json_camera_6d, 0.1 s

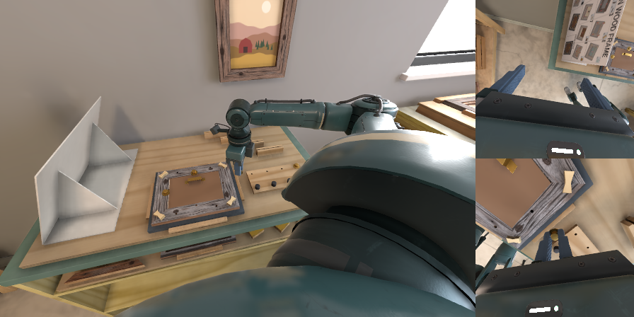R 4 38 609, 0 74 67, 29 -64 71, 14. L -580 -13 174, -7 47 88, 98 -13 15, 110. Base. Head -45 42. Camera 521, 0 -74 -67
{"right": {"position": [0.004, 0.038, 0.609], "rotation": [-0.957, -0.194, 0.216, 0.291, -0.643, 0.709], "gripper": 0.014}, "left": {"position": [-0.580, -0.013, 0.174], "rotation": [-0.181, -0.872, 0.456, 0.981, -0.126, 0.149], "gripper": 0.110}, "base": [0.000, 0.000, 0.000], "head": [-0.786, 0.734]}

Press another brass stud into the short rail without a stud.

{"right": {"position": [-0.033, 0.045, 0.598], "rotation": [-0.957, -0.195, 0.215, 0.290, -0.642, 0.710], "gripper": 0.000}, "left": {"position": [-0.580, -0.013, 0.174], "rotation": [-0.181, -0.872, 0.455, 0.981, -0.126, 0.149], "gripper": 0.110}, "base": [0.000, 0.000, 0.000], "head": [-0.784, 0.734]}
